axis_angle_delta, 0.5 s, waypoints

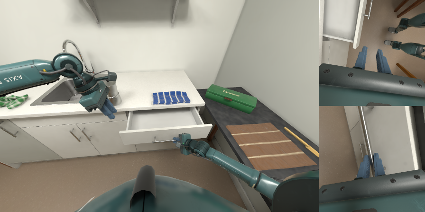R 474 -149 805, 65 43 -63, 70 0 71, 12. L 437 151 1122, 1 -30 -95, -100 0 -1, 24. Base. Head -6 41. Camera 113 -8 1431, 75 -8 -66, -10 -99 0

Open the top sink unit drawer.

right position: -14.5 0.2 -0.6; rotation: 0.01 1.00 -0.01 20.2; gripper: 0.0
left position: 0.0 0.0 0.0; rotation: 0.64 -0.77 0.04 0.1
base: 0.0 0.0 0.0
